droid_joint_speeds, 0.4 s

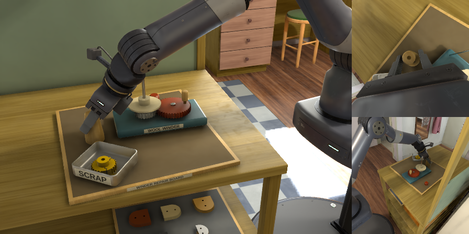R joints 2 53 60 -33 42 -122, 733 -106 59, 45 -39 -81, -65 -76 0, 45. Torso joints 458. Base. Camera 846 663 499, -34 -80 -50, -92 40 -2

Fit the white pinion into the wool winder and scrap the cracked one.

[0.00, -0.01, -0.01, 0.01, 0.02, -0.01, 0.72, 0.000, 0.000, 0.000, 0.000]
